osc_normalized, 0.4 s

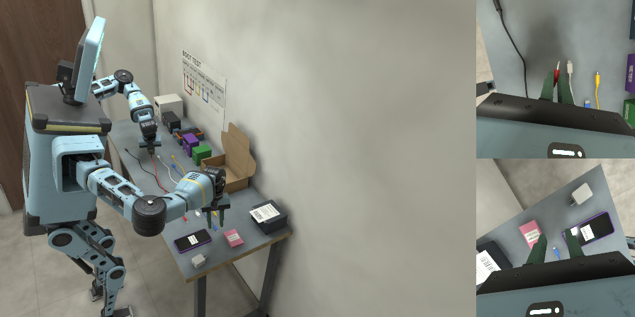R 421 -502 966, -7 -26 -96, -96 27 0, 36. L 394 170 909, 11 32 -94, 95 -31 1, 9. Base. Camera -29 -1261 1907, 47 67 -57, 85 -53 7

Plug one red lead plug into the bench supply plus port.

[0.000, 0.000, 0.000, 0.000, 0.000, 0.000, 0.34, -0.010, 0.556, 0.137, -0.006, 0.004, -0.356, 1.00, 0.000, 0.000, 0.000]
